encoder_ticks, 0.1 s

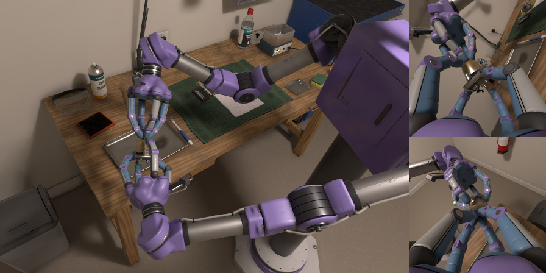R joints 39 15 85 103 -124 138, 711 -181 297, 26 71 -66, 30 -71 -64, 1, tips 0 -8 178, 13 1 179, 0 12 179, -12 1 180. L joints 52 -9 30 -127 101 123, 728 -126 252, -3 -100 -1, -95 4 -32, 38, tips 0 27 176, 60 0 179, -6 -30 178, -59 0 178. Camera 782 438 993, -27 -61 -75, -95 30 10
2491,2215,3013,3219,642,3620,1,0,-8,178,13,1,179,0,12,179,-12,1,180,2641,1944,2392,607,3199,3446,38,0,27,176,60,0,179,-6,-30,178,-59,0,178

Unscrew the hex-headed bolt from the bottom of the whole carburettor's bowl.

2495,2221,3014,3229,636,3619,0,0,1,173,6,0,176,1,4,175,-7,0,177,2642,1941,2392,610,3199,3447,23,0,-1,160,59,0,179,-1,21,135,-59,0,178
